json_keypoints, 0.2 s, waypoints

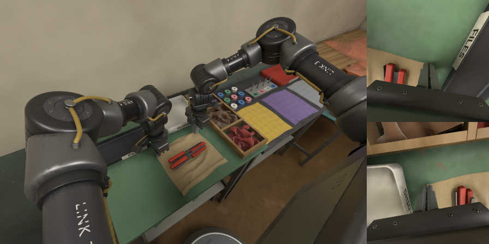R 542 -190 17, 0 -1 -100, -100 -3 0, 2. L 538 20 17, 0 0 -100, 100 3 0, 2. Base. Camera 198 175 615, 52 -43 -74, -60 -80 5
{"right": {"points": [542.8, -189.6, 136.8, 553.1, -190.0, 16.8, 531.4, -190.7, 16.9]}, "left": {"points": [537.6, 19.8, 136.7, 548.7, 20.6, 16.7, 526.4, 20.0, 16.7]}, "base": [0.0, 0.0, 0.000]}

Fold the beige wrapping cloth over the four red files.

{"right": {"points": [528.2, -190.9, 161.6, 545.2, -191.1, 42.4, 525.2, -191.5, 41.2]}, "left": {"points": [522.2, 21.0, 156.5, 543.1, 21.1, 37.6, 517.6, 20.3, 35.9]}, "base": [0.2, 0.0, 0.000]}
